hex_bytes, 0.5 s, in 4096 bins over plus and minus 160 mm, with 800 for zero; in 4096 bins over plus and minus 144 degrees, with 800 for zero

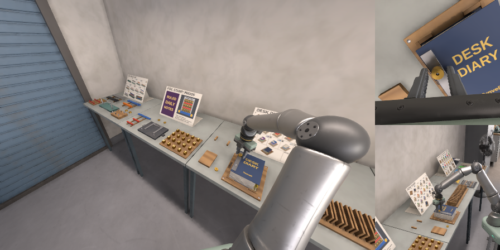R 316 560 518, 0 100 0, 47 0 -88, 33. Base. Head -9 34. Camera 653, 0 56 83, 100 0 0

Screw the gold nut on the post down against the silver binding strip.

8008008007FF8016CFB40800800800800800
